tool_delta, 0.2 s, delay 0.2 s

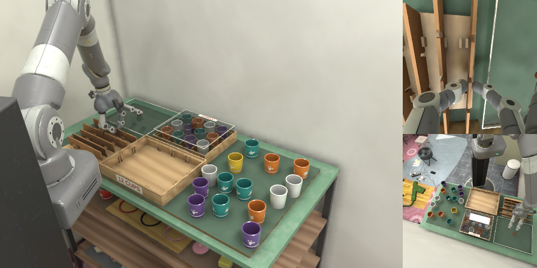R -394 771 1336, 8 99 9, 62 -12 77, 5, tips 0 -15 176, 30 123 158, 0 13 178, -30 123 158. Base. Camera 835, -2 52 85, 100 5 0

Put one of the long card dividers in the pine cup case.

R500500500500500500495t500513495i500498501m500483493r500498501 B500500500
